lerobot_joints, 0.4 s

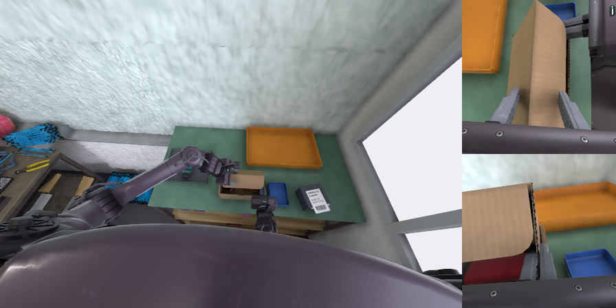R joints -12 15 -49 74 46 5 28, 431 -117 109, 94 2 -33, 1 -100 -2, 2. L joints 24 32 -52 93 -51 -30 16, 436 26 176, 18 -47 -87, -98 -3 -19, 56. Torso joints 937. Base. Head 6 57. Camera 122 8 875, 54 6 -84, 11 -99 0
{"right_j1.pos": -12.2, "right_j2.pos": 15.1, "right_j3.pos": -48.6, "right_j4.pos": 74.1, "right_j5.pos": 45.6, "right_j6.pos": 4.7, "right_j7.pos": 27.6, "right_grip.pos": 2, "left_j1.pos": 23.6, "left_j2.pos": 32.3, "left_j3.pos": -51.8, "left_j4.pos": 92.7, "left_j5.pos": -51.4, "left_j6.pos": -30.4, "left_j7.pos": 15.8, "left_grip.pos": 51, "t1.pos": 937.4, "forward.pos": 0.0, "left.pos": 0.0, "turn_left.pos": 0.0, "pan.pos": 6.3, "tilt.pos": 57.3}

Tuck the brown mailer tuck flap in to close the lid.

{"right_j1.pos": -12.3, "right_j2.pos": 15.0, "right_j3.pos": -48.6, "right_j4.pos": 74.1, "right_j5.pos": 46.0, "right_j6.pos": 4.8, "right_j7.pos": 27.4, "right_grip.pos": 0, "left_j1.pos": 28.0, "left_j2.pos": 27.5, "left_j3.pos": -51.0, "left_j4.pos": 82.2, "left_j5.pos": -58.9, "left_j6.pos": -26.4, "left_j7.pos": 18.3, "left_grip.pos": 50, "t1.pos": 937.3, "forward.pos": 0.1, "left.pos": 0.1, "turn_left.pos": 0.0, "pan.pos": 6.3, "tilt.pos": 57.2}
